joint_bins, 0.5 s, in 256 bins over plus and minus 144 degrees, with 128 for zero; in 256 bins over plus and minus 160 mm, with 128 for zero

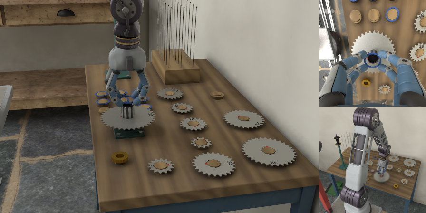R joints 3 22 128 12 31 -12, 726 3 103, -1 11 -99, 100 -3 -1, 26, tips 19 -21 147, 18 21 147, -18 20 146, -18 -20 146. Torso joints 320. Base. Camera 599 -937 519, 20 88 -42, 98 -22 1

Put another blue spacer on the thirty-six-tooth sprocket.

128 129 128 129 127 127 23 128 128 128 128 128 128 128 128 128 128 128 128 128 128 128 128
